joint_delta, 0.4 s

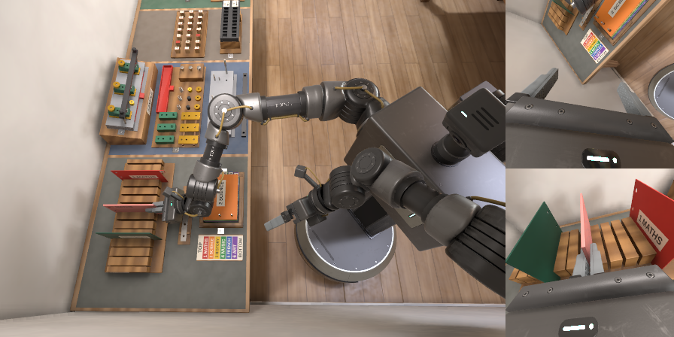R joints 91 32 -119 79 -44 -62 -20, 762 -405 84, 79 -50 -35, -53 -85 0, 4. L joints 147 -12 -106 117 -55 2 128, 432 -96 285, 59 -19 -78, -79 1 -61, 110. Torso joints 675. Base. Camera 575 22 1063, -18 -34 -92, -85 53 -3

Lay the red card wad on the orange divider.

R549528624568297491557496 L500500500501500500500500 B500500500
